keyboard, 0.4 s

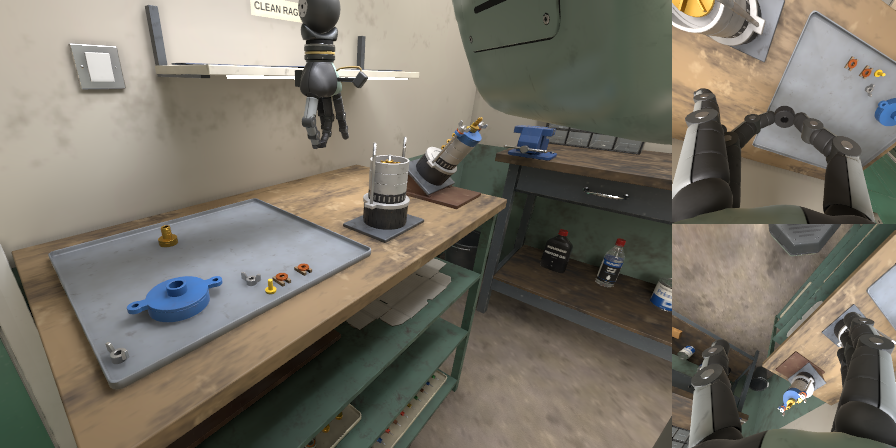R 393 -19 608, 0 100 0, -100 0 -1, 126, tips 0 -75 145, 23 74 147, 0 74 147, -23 74 147. L -31 121 720, 0 100 1, -41 1 -91, 18, tips 0 20 145, 23 -83 144, 0 -16 146, -23 -78 145. Base. Camera 343, 1 40 92, 100 -2 0

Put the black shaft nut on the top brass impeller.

R> d1 L> d97 r20 w37 q23 x15
